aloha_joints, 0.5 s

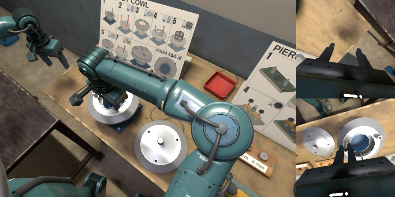R joints 112 13 -100 95 111 -83 95, 408 13 161, 0 0 -100, 26 97 0, 13. L joints 116 52 -122 85 -73 82 -143, 508 342 119, -1 0 -100, -17 99 0, 68. Torso joints 370. Base. Camera 205 -221 690, 43 23 -87, 38 -92 -5
[2.029, 0.909, -2.122, 1.492, -1.276, 1.427, -2.491, 0.62, 1.951, 0.220, -1.746, 1.665, 1.936, -1.455, 1.655, 0.11, 0.370, 0.000, 0.000, 0.000]

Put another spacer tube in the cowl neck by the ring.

[2.029, 0.909, -2.122, 1.492, -1.276, 1.427, -2.491, 0.62, 1.904, 0.218, -1.776, 1.686, 1.886, -1.411, 1.674, 0.21, 0.370, 0.000, 0.000, 0.000]
